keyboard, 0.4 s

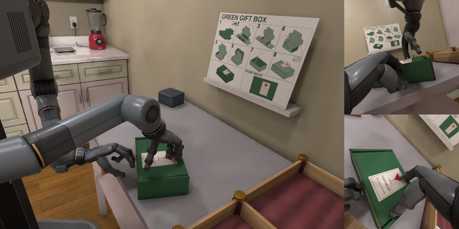R -12 429 536, -8 99 -7, 74 10 67, 96, tips 17 -10 123, 28 100 125, 6 104 125, -13 40 66. L -131 484 554, 74 65 -14, -64 64 -42, 27, tips 17 -25 123, 26 -69 125, 6 -69 125, -13 -40 66. Base. Camera 529, 2 45 89, 100 -4 0

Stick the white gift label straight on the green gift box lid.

R> a40 f6 s9 L> d4 f2
